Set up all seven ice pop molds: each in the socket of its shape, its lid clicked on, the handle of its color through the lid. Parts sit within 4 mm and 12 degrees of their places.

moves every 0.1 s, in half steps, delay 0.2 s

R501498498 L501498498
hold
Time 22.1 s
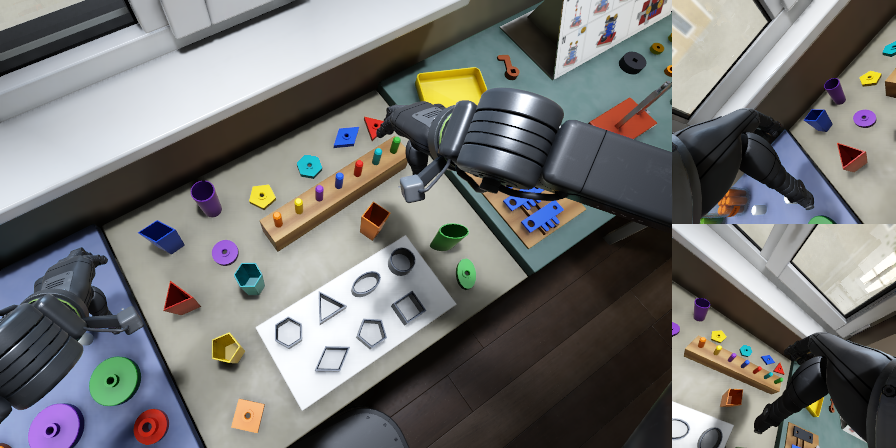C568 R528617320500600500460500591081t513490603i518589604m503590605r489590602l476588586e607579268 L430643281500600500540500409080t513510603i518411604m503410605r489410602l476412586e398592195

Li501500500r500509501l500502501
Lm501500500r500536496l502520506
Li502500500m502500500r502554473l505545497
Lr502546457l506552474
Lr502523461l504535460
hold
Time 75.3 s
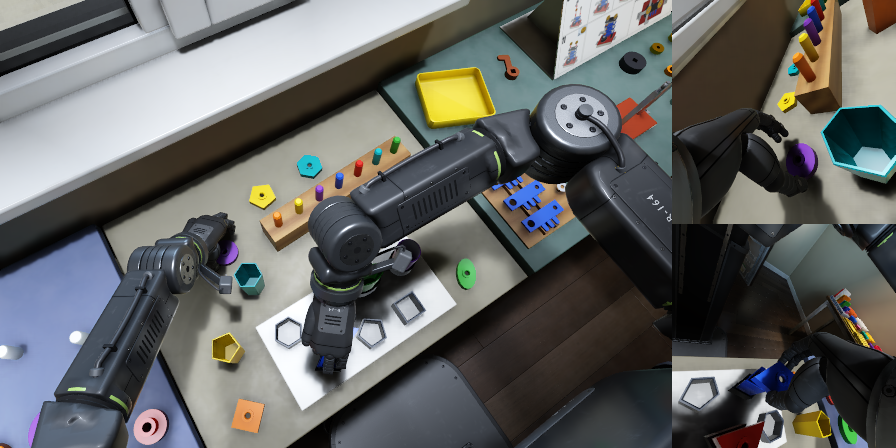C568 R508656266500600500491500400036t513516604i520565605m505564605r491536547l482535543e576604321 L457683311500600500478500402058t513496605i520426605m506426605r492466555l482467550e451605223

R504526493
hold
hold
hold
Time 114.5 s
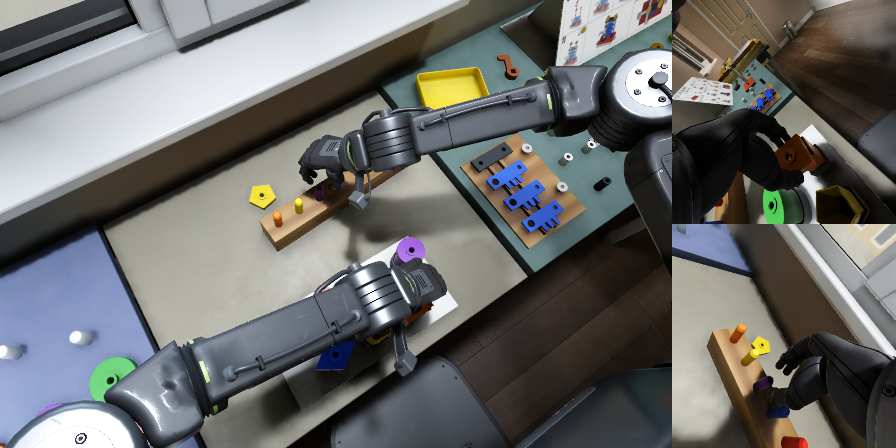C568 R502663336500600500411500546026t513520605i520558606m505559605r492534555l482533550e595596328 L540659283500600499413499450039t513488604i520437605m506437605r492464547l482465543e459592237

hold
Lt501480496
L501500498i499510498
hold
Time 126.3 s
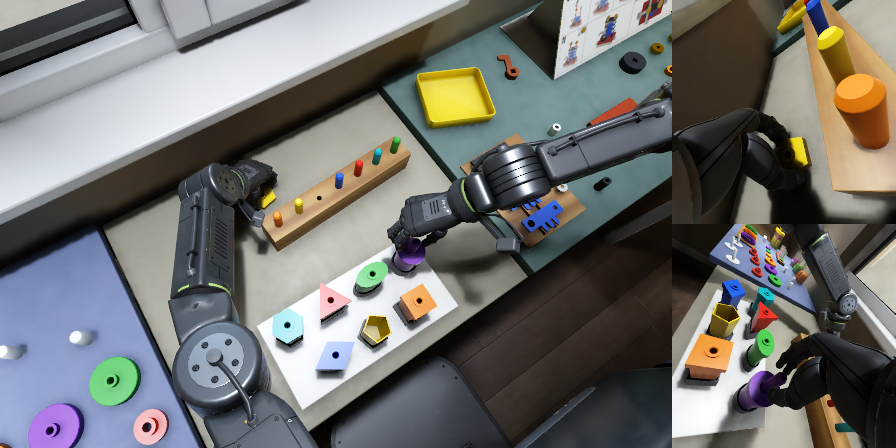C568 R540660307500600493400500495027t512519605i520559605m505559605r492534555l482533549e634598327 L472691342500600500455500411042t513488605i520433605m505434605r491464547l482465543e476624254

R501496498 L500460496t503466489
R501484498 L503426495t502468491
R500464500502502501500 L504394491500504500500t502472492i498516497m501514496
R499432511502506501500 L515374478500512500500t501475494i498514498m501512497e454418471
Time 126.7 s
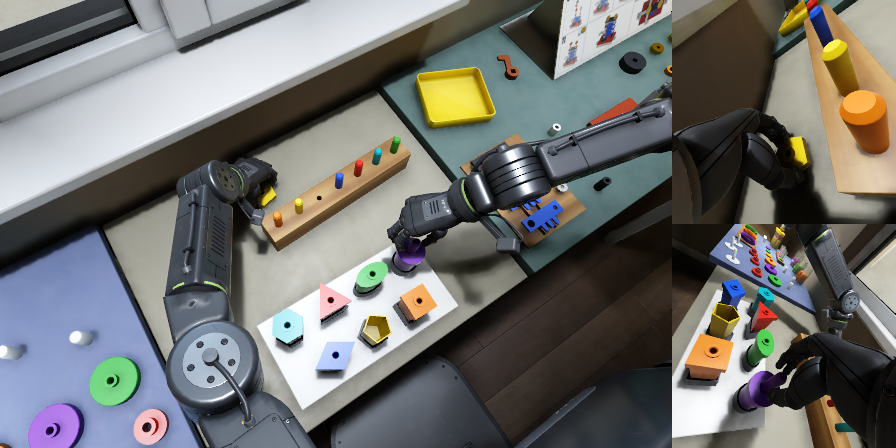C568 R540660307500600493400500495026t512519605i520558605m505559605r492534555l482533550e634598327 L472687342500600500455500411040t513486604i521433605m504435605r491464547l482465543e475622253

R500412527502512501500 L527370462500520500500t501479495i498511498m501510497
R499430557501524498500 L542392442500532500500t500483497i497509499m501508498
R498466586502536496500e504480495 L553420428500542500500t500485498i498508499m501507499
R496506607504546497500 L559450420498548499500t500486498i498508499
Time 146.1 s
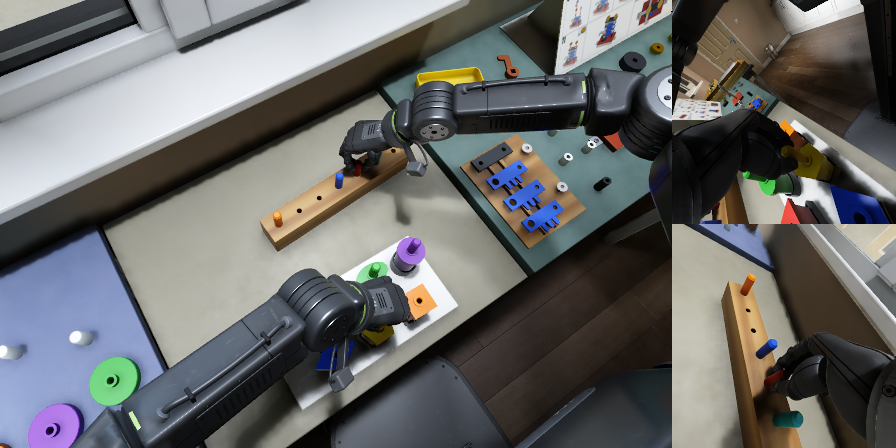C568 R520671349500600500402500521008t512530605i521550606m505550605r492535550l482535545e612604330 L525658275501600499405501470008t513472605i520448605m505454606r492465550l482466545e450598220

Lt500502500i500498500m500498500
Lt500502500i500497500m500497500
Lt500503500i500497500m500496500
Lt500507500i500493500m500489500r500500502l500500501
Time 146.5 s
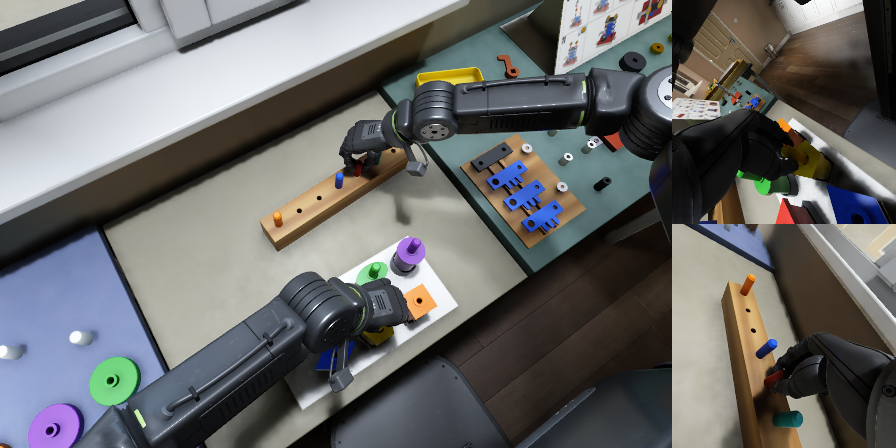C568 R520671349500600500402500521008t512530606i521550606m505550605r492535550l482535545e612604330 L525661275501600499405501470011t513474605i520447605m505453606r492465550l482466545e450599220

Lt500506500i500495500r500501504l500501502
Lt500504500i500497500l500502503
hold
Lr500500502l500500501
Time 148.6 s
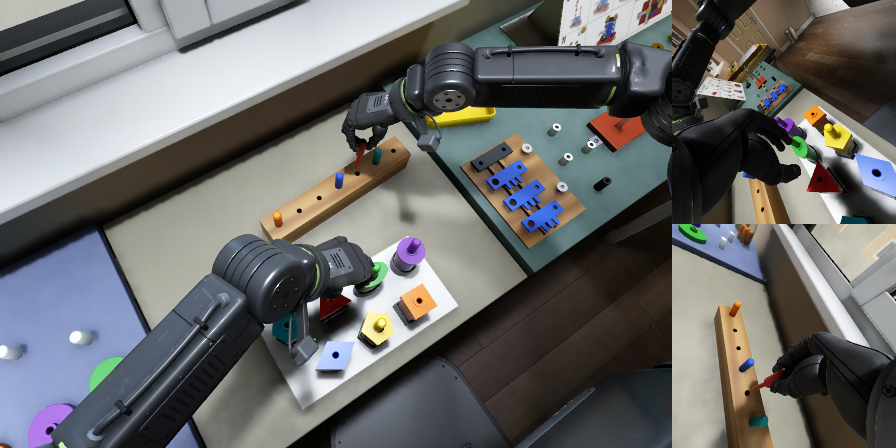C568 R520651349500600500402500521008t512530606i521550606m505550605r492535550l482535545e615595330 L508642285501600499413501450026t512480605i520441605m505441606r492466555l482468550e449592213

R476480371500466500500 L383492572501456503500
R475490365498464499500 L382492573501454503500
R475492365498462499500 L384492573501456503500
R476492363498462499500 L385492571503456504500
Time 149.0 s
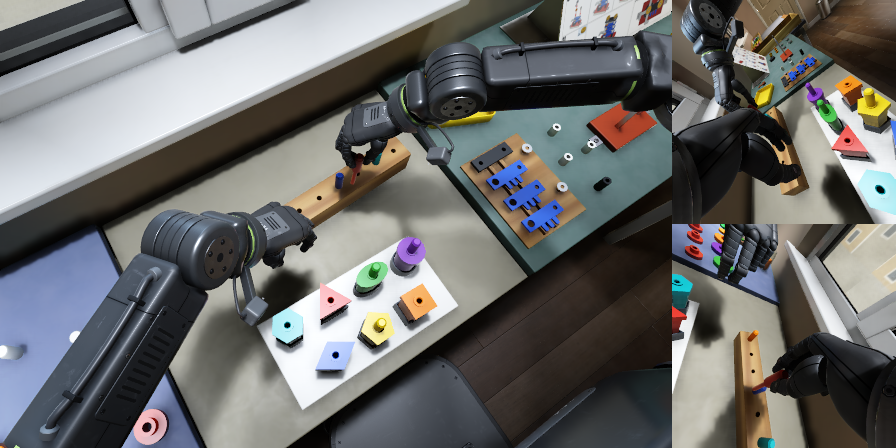C568 R517642333500600501400500506008t512530606i521550606m505550605r492535550l482535545e614590329 L489641297501600499428500431026t512480605i520441605m505441606r492466555l482468550e449591212

R476492366500464500500e451488496 L401494561503462504500e510498534
R477492369500464500500e447486494 L423494547503470504500e508496529
R480492386499468502500e450488493 L452496530501480503500e507498521
R486494411497476501500 L475498515e505498518
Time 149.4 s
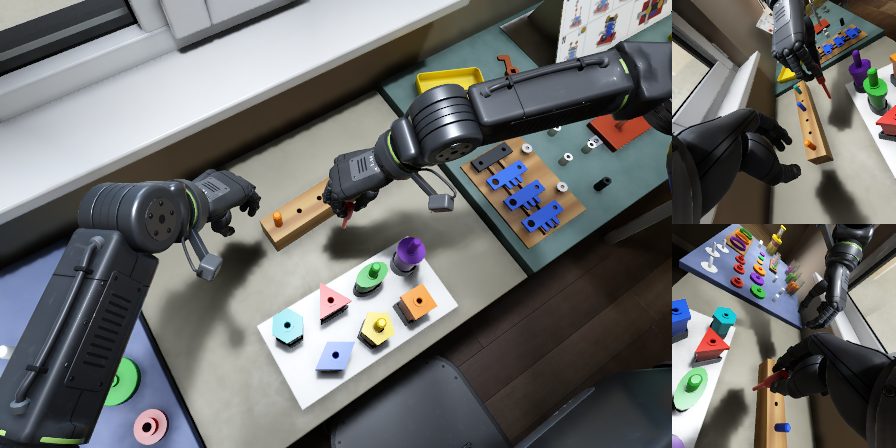C568 R512641311500600501401500486008t512530606i521550606m505550605r492535550l482535545e608588329 L470639309501600500446500416026t512480605i520441605m505441606r492466555l482468550e450592216

R491496442497484501500
R497498470 L499500502
hold
hold
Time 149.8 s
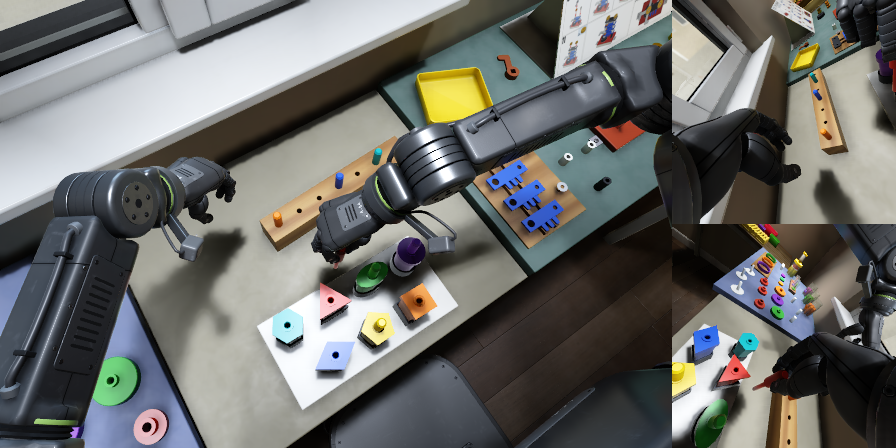C568 R509640296500600500404500471008t512530606i521550606m505550605r492535550l482535545e601586328 L464639312500600500454500411026t512480605i520441605m505441606r492466555l482468550e451591219

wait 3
L504498500
hold
R503500499
hold
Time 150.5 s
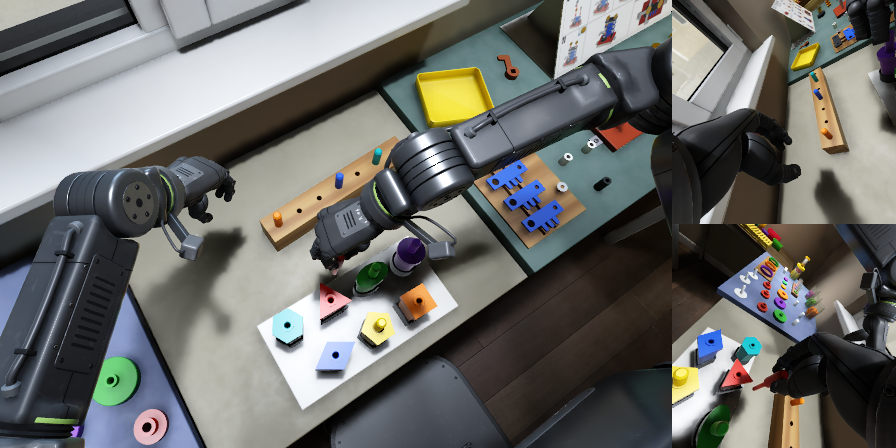C568 R509640294500600500405500469008t512530606i521550606m505550605r492535550l482535545e600587328 L464639313500600500454500411026t512480605i520441605m505441606r492466555l482468550e451591219

L504498497
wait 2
R502502492501500498500
R499506484
R493512468500500496500
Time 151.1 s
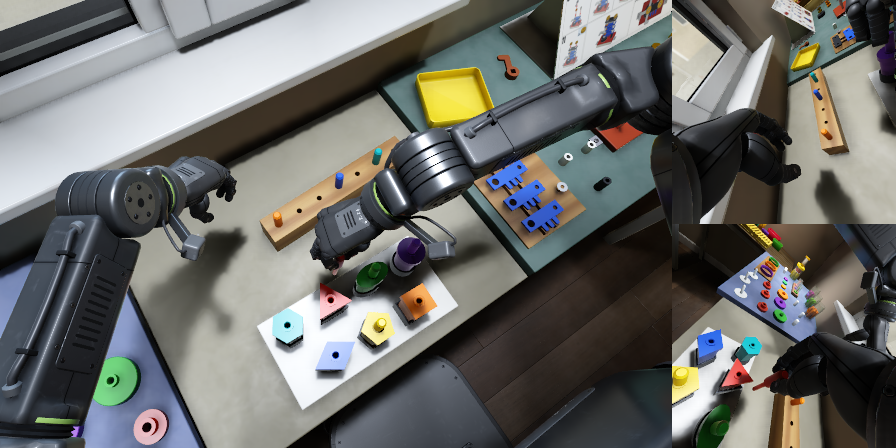C568 R509640294500600500405500469008t512530606i521550606m505550605r492535550l482535545e600587328 L464639313500600500454500411026t512480605i520441605m505441606r492466555l482468550e451591219

R491518455499500493500
R490518453
R491518460500500496500
R495516473
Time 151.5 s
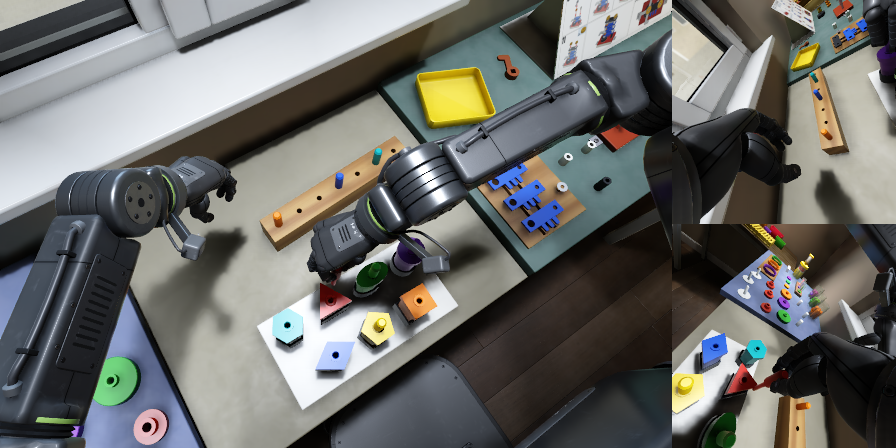C568 R508643289503600500405503469008t512530606i521550606m505550605r492535550l482535545e597586327 L464639313500600500454500411026t512480605i520441605m505441606r492466555l482468550e451591219

R500516487
R503516495
R503518499
R503518499
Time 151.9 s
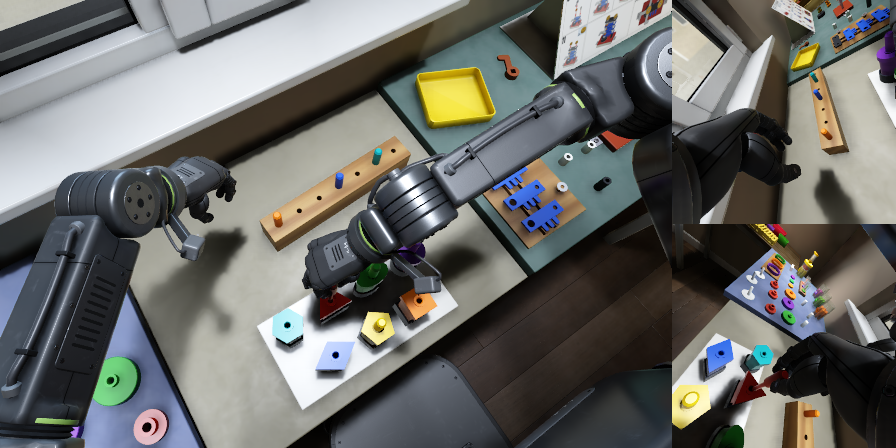C568 R507646285504600500405504469008t512530606i521550606m505550605r492535550l482535545e592587326 L464639313500600500454500411026t512480605i520441605m505441606r492466555l482468550e451591219

R503518499
hold
hold
R501502498
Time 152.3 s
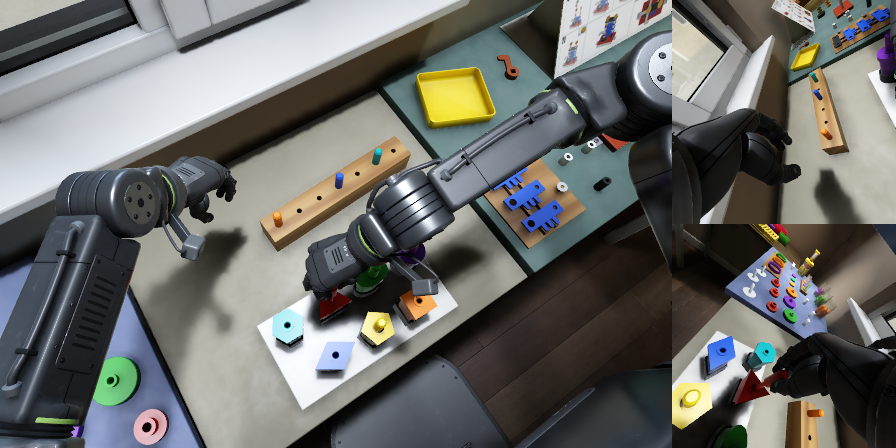C568 R507649285504600500405504469008t512530606i521550606m505550605r492535550l482535545e592588326 L464639313500600500454500411026t512480605i520441605m505441606r492466555l482468550e451591219

hold
hold
hold
R503484499
R505468503
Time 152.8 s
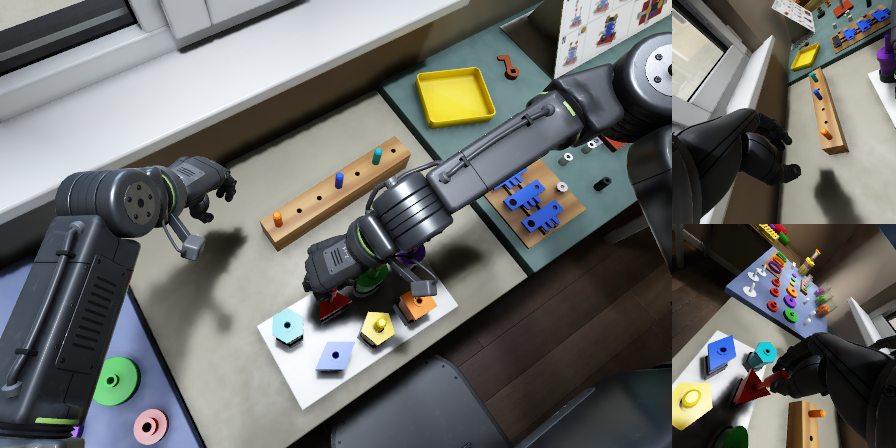C568 R507649285504600500405504469008t512530606i521550606m505550605r492535550l482535545e592589326 L464639313500600500454500411026t512480605i520441605m505441606r492466555l482468550e451591219

R510452520
R516446541 L503498499
R519458552e539488506
R519476552
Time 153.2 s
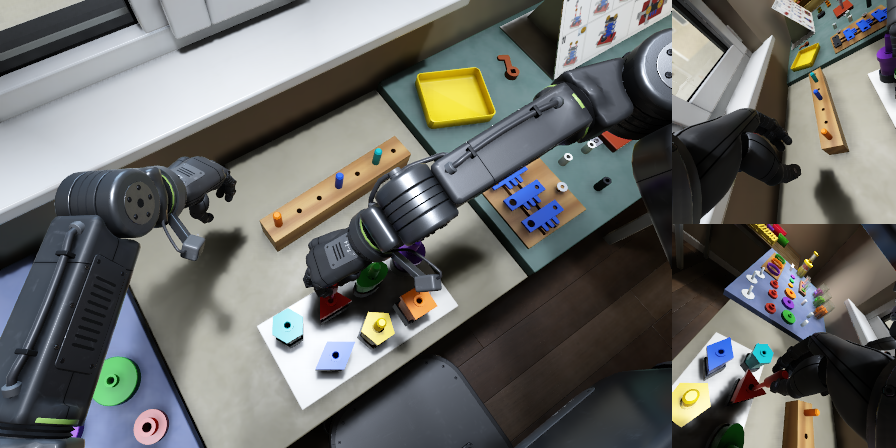C568 R507645287504600500405504469008t512530606i521550606m505550605r492535550l482535545e593587326 L464639313500600500454500411026t512480605i520441605m505441606r492466555l482468550e451591219

R515492534
hold
hold
hold
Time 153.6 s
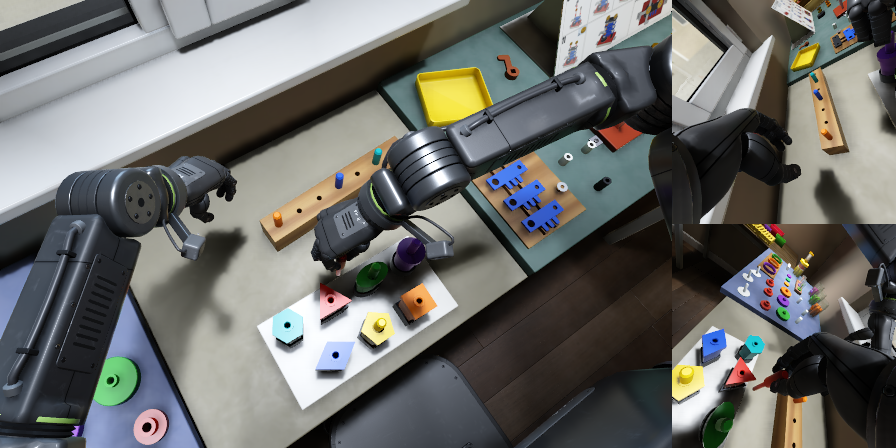C568 R510641294504600500405504469008t512530606i521550606m505550605r492535550l482535545e599586327 L464639313500600500454500411026t512480605i520441605m505441606r492466555l482468550e451591219

hold
R500502491
R497506483
R493512465498502499500
R488516452
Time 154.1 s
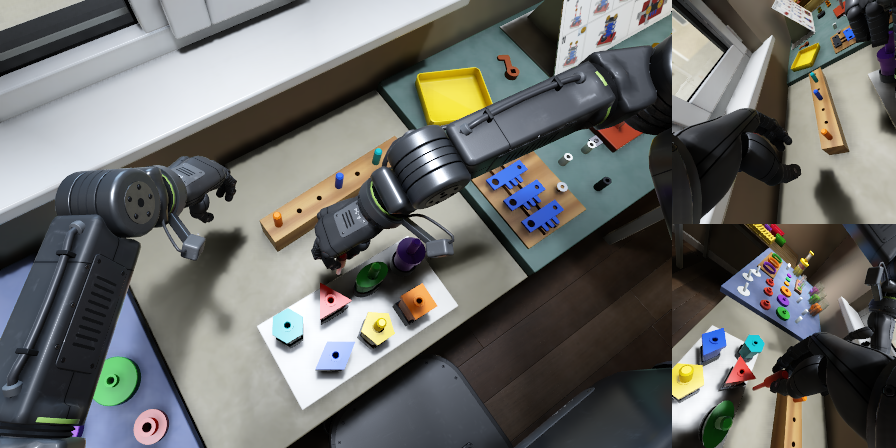C568 R510641294504600500405504469008t512530606i521550606m505550605r492535550l482535545e599586327 L464639313500600500454500411026t512480605i520441605m505441606r492466555l482468550e451591219

R489518450
R490516457
R495516473
R498516486
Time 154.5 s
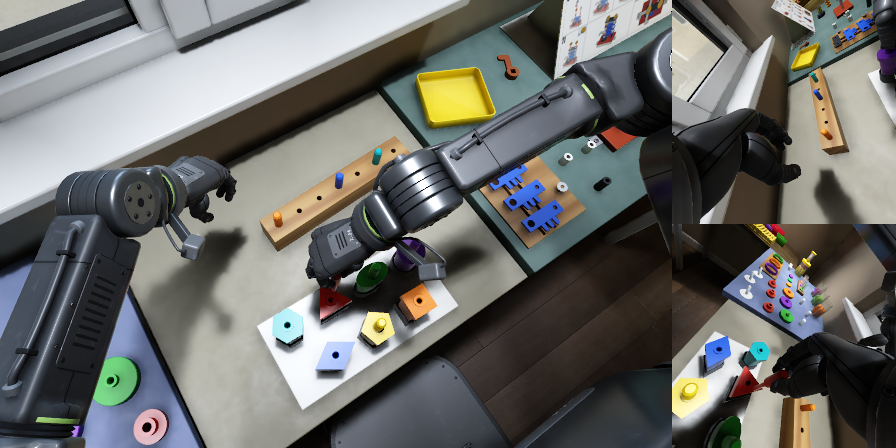C568 R508643287505600499405505470008t512530606i521550606m505550605r492535550l482535545e595586326 L464639313500600500454500411026t512480605i520441605m505441606r492466555l482468550e451591219

R501516494
R503518499
R503518499
R503518499
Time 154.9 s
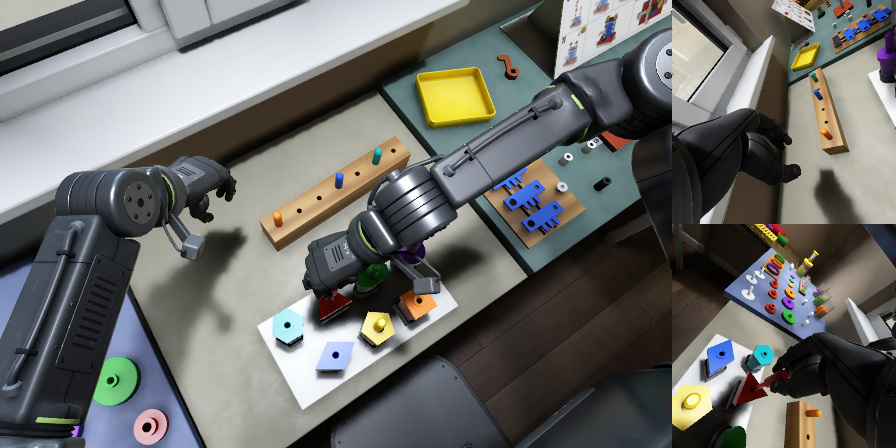C568 R507646285505600499405504470008t512530606i521550606m505550605r492535550l482535545e592587326 L464639313500600500454500411026t512480605i520441605m505441606r492466555l482468550e451591219

R503512499
hold
hold
hold
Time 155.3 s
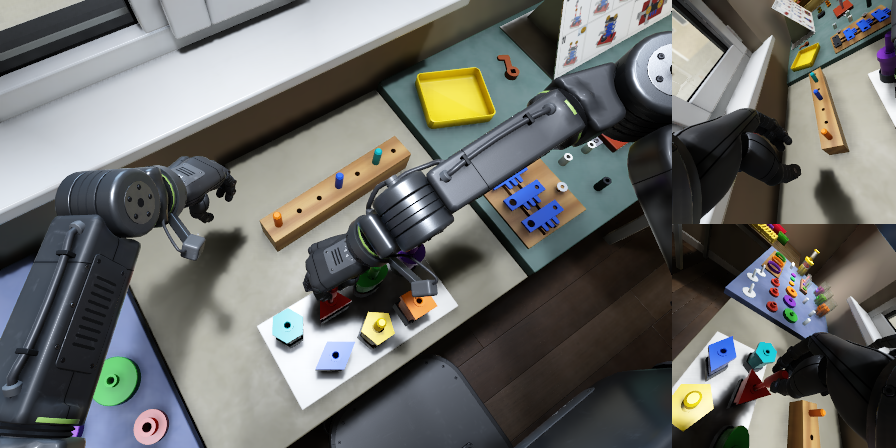C568 R507649285505600499405504470008t512530606i521550606m505550605r492535550l482535545e592588326 L464639313500600500454500411026t512480605i520441605m505441606r492466555l482468550e451591219

R503484499
R504468502e504482497
R508452520
R516448541
R519460552
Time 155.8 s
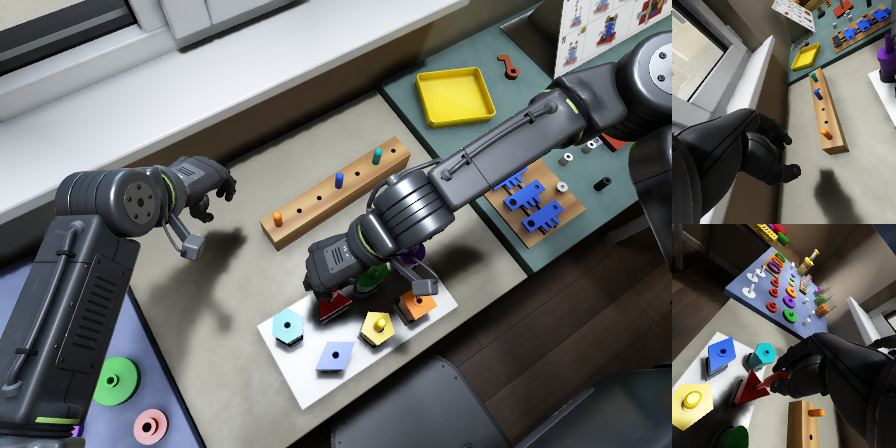C568 R507647285505600499405504470008t512530606i521550606m505550605r492535550l482535545e592588326 L464639313500600500454500411026t512480605i520441605m505441606r492466555l482468550e451591219

R520476550
R515490534
hold
hold
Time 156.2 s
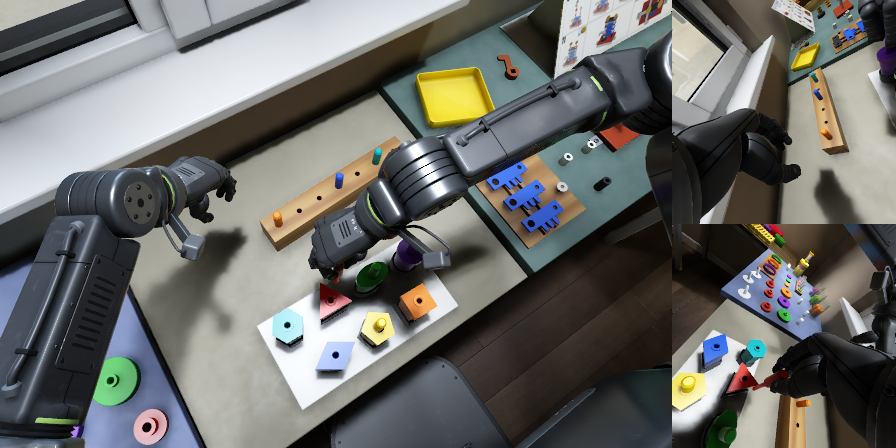C568 R509640292505600499405504470008t512530606i521550606m505550605r492535550l482535545e598586327 L464639313500600500454500411026t512480605i520441605m505441606r492466555l482468550e451591219

hold
hold
hold
R499502493
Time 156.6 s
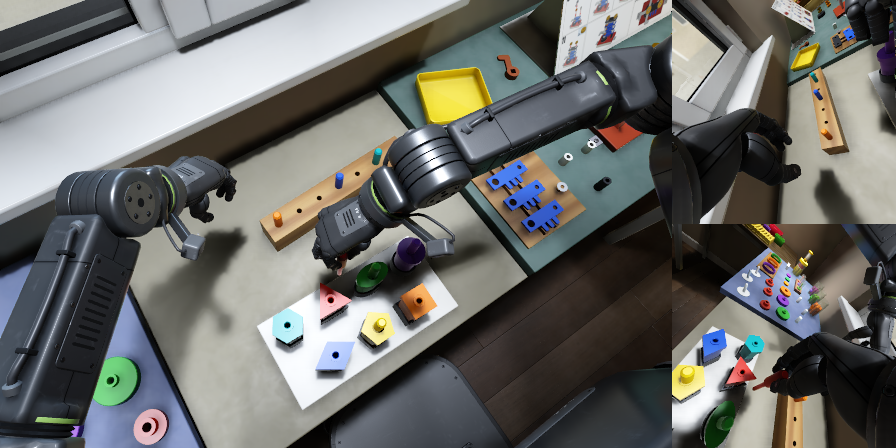C568 R510640294505600499405504470008t512530606i521550606m505550605r492535550l482535545e599586327 L464639313500600500454500411026t512480605i520441605m505441606r492466555l482468550e451591219

R497506483
R493512465
R488518452
R486518451502500501500
R489516459e469494491
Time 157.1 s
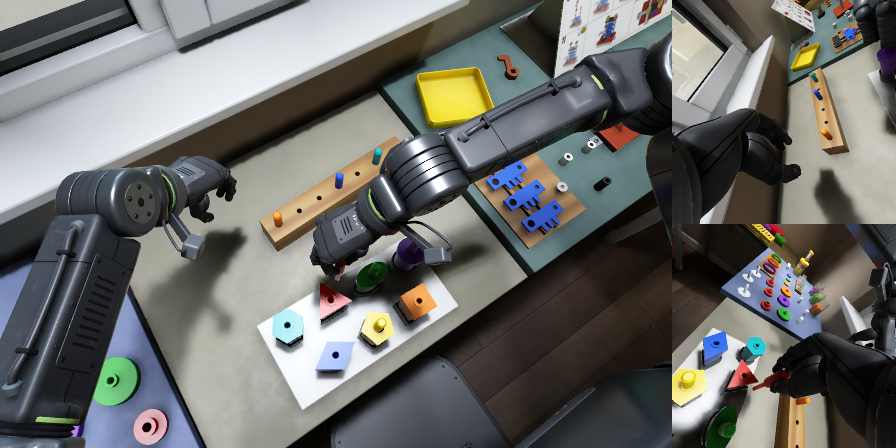C568 R509641291505600499405504470008t512530606i521550606m505550605r492535550l482535545e598586327 L464639313500600500454500411026t512480605i520441605m505441606r492466555l482468550e451591219

R495514473
R498516486
R503518495
R503518499
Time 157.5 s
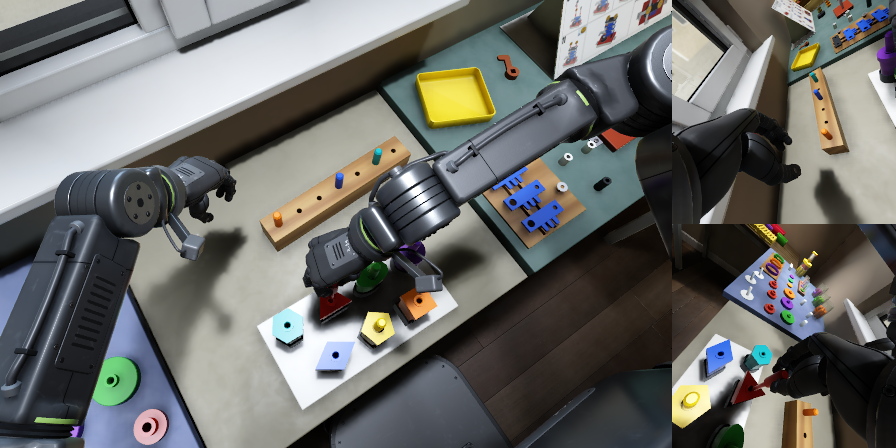C568 R507644285505600500405504470008t512530606i521550606m505550605r492535550l482535545e593585326 L464639313500600500454500411026t512480605i520441605m505441606r492466555l482468550e451591219

R503518499
R503518499
hold
hold
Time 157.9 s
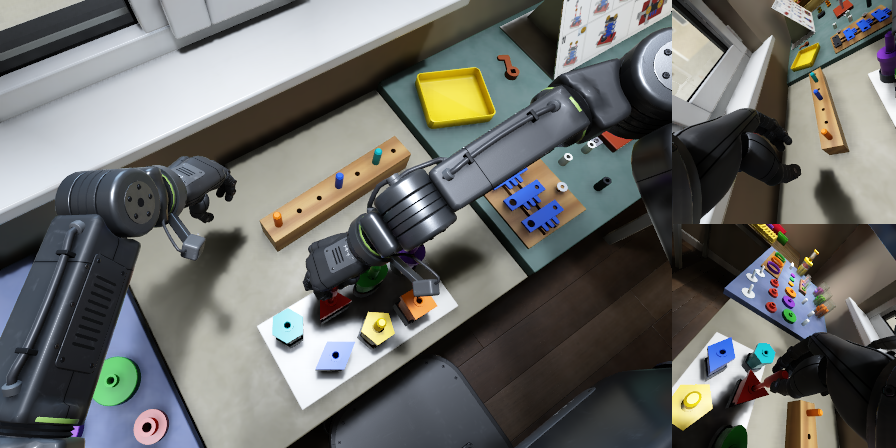C568 R507648285505600500405504470008t512530606i521550606m505550605r492535550l482535545e592587326 L464639313500600500454500411026t512480605i520441605m505441606r492466555l482468550e451591219

R503502499
hold
hold
hold
R503484499
